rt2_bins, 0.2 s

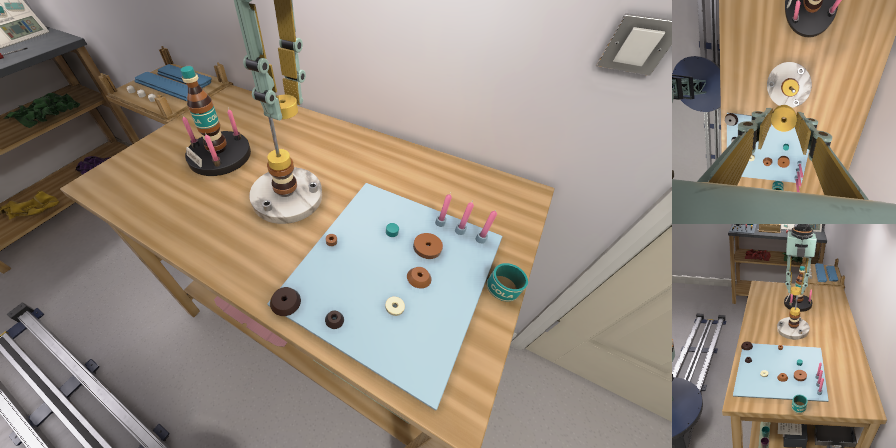R 759 75 285, 0 -2 -100, 100 0 0, 47. Camera 365 -294 567, 53 36 -76, 53 -85 -3

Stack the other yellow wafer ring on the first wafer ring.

0 133 154 127 128 128 128 197
